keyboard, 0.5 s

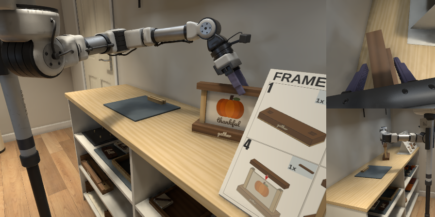R 258 152 643, 49 82 -30, -53 0 -85, 60. Base. Camera 327, 0 32 95, 100 0 0

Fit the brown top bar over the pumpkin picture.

> a4 r13 w3
